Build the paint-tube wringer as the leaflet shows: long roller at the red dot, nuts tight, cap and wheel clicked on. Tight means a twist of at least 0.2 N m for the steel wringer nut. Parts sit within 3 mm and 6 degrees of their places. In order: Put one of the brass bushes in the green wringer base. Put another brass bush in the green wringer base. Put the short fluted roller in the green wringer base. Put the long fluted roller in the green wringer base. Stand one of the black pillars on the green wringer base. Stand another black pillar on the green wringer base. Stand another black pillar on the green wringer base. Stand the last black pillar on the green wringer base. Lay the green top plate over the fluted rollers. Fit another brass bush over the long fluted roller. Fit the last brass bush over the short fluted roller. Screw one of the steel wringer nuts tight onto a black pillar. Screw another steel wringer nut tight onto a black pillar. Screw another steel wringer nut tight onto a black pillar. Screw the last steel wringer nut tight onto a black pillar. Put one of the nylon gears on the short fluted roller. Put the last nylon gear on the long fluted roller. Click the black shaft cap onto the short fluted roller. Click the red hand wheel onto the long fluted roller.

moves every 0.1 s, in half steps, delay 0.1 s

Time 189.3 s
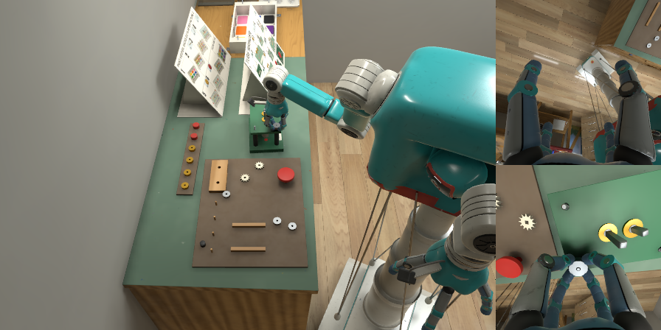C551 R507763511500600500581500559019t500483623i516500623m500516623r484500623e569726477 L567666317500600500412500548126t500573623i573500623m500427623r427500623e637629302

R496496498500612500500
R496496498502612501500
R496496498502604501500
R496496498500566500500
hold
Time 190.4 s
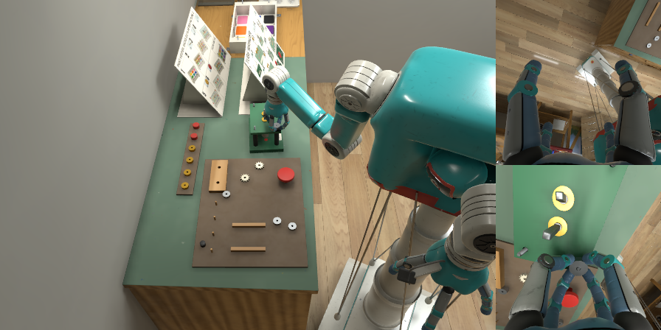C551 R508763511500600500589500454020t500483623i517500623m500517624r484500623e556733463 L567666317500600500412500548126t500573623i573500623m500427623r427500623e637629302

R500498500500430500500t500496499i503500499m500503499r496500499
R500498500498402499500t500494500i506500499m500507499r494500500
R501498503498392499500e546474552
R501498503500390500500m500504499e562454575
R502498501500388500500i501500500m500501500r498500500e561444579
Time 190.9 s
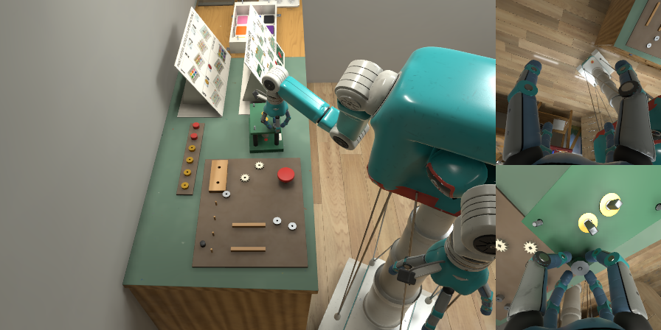C551 R507763511500600500598500522033t500477623i524500623m500523623r478500623e564729472 L567666317500600500412500548126t500573623i573500623m500427623r427500623e637629302

R504498500498388499500
R502498501498390499500
R500498500498388499500
R500498500498388499500
R502498501498390499500
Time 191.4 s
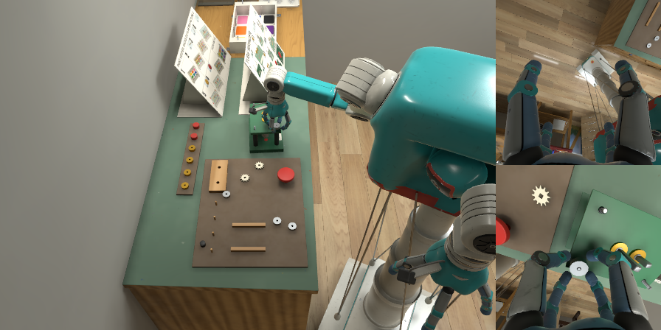C551 R507763511500600501541499591036t500476623i525500623m500525623r476500623e575717487 L567666317500600500412500548126t500573623i573500623m500427623r427500623e637629302

R501498503498388499500e511468529
R499498502498388499500
R500498500498388499500
R502498501498388499500e507470523
R502498501498390499500e504486511
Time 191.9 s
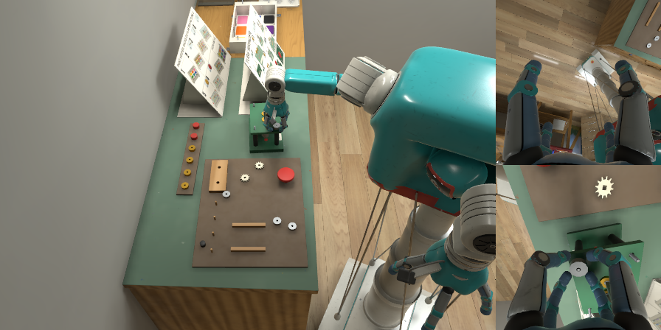C551 R507763511500600500442500582035t500476623i525500623m500525623r476500623e578707496 L567666317500600500412500548126t500573623i573500623m500427623r427500623e637629302

R500498500500390500500e502500501
R500496500500388500500e500500500
R500498500498388499500e500500500
R500498500498386499500e498502499
R500498500498388499500e499504497
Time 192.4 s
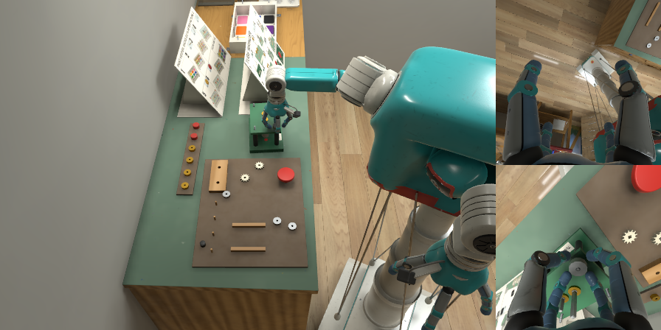C551 R507763511500600500402500483035t500476623i525500623m500525623r476500623e579705498 L567666317500600500412500548126t500573623i573500623m500427623r427500623e637629302

R500498500500388500500e500500500
R500498500501388498500e499498502
R501498503501388498500e498500499
R499498502498386499500e499502497
R500498500498388499500e500500500
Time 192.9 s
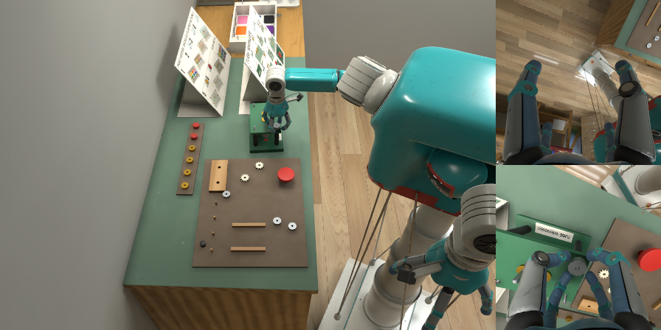C551 R507763511500600500465500406035t500476623i525500623m500525623r476500623e578705498 L567666317500600500412500548126t500573623i573500623m500427623r427500623e637629302

R500498500500388500500e501498503
R502496501500388500500e503496503
R502496501500396500500e501492507
R500498500500434500500
R500498500500476500500
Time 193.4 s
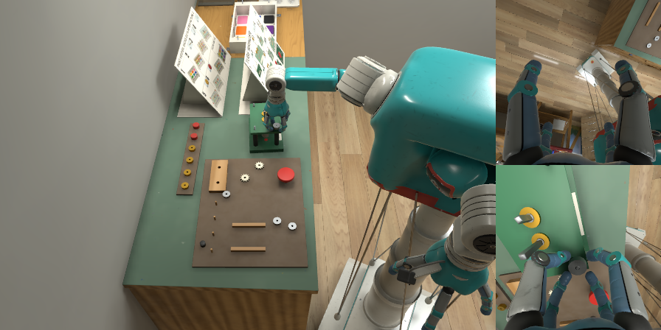C551 R507763511500600500561500421035t500476623i525500623m500525623r476500623e579704499 L567666317500600500412500548126t500573623i573500623m500427623r427500623e637629302

hold
hold
Rt500505500i495500500m500495500r505500500
R500498500500502500500
R500498500500504500500t500505500i495500500m500495500
R500498500500508500500t500505500i495500500m500494500r505500500
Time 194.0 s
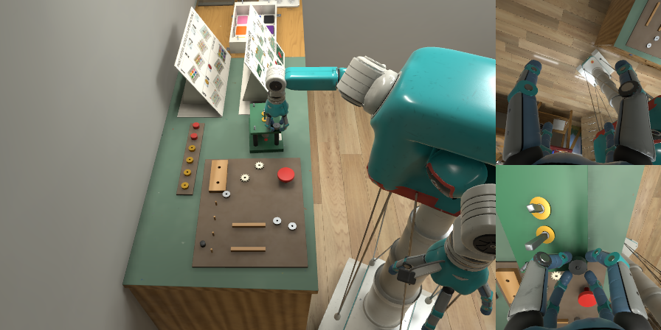C551 R507763511500600500569500428029t500479623i522500623m500522623r479500623e579704499 L567666317500600500412500548126t500573623i573500623m500427623r427500623e637629302

R500498500500512500500t500501500i495500500m500495500r505500500
R500500500500518500500i495500500m500494500r505500500
R502500501500534500500t500505498i495500498m500495498r504500498
R502498501500552500500t500512495i486500493m500487493r513500493e498522481
R499498502500578500500t500517492i479500488m500480488r521500488
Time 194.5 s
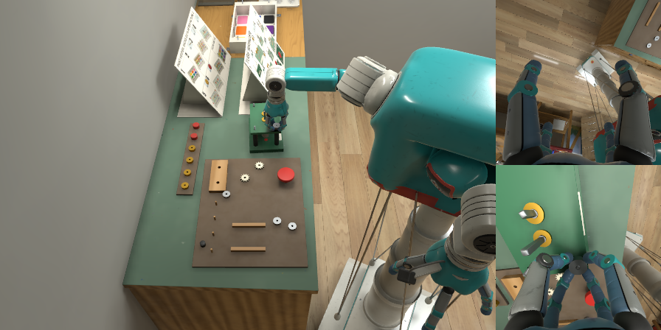C551 R507763510500600500560500420023t500480624i518500624m500517624r482500624e578705498 L567666317500600500412500548126t500573623i573500623m500427623r427500623e637629302

R499498502500598500500t500514493i483500491m500484491r517500491e492540465
R500496500502608501500
R500496500502610501500
R500496500502610501500e485538462
R500496500502608501500
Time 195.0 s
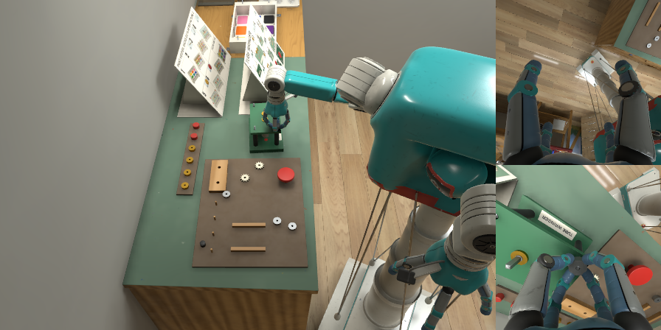C551 R507763511500600500473500404020t500482623i517500623m500516623r483500623e576715490 L567666317500600500412500548126t500573623i573500623m500427623r427500623e637629302

R500496500500608500500e488524474
R502496501499608502500e494510489
R502496501502610501500t500514493i483499491m500483491r518499491e501502498
R503496499502610501500t500513494i484499492m500484492r516499492e499502497
R501496498500610500500t500514493i482499490m500482490r519499490e498504495
